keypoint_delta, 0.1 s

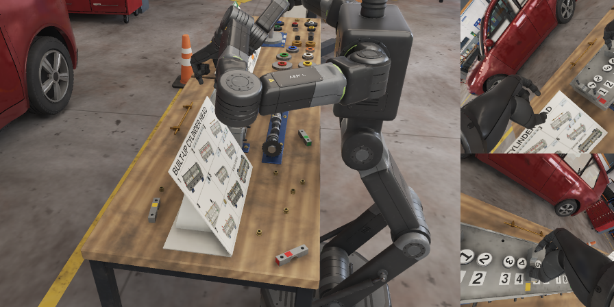R -20 662 1483, 0 100 0, -86 0 51, 26, tips 14 19 124, 14 74 126, 7 45 62, -10 43 56, -22 42 51. L -73 522 1184, 0 100 0, 89 0 -46, 25, tips 14 -20 124, 21 -75 125, 6 -45 63, -10 -43 56, -22 -42 51. Base. Camera 860, -1 55 84, 100 1 0

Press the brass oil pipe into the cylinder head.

R499496499502500499502500499t500500500i502502500m500500500r500500500l500500500 L499500500497501502505501498t501499500i500500500m500500500r500500500l500500500 B500500500
